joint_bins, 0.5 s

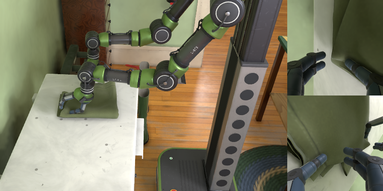R joints -8 27 63 2 -89 -66, 648 -51 889, 18 64 -74, 21 71 67, 35, tips 0 -26 145, 12 25 146, -12 25 146. L joints -9 24 67 -1 -86 10, 716 143 892, 71 1 -71, -71 -2 -71, 40, tips 0 29 145, 12 -28 147, -12 -28 147. Torso joints 717. Base. Camera 392 1362 1929, -2 -79 -61, -100 0 4

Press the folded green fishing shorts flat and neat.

128 129 123 128 132 128 70 128 128 128 128 128 128 128 128 128 128 128 128 128 128 128 94 128 128 128 128 128 128 128 128 128 128 128 128 128
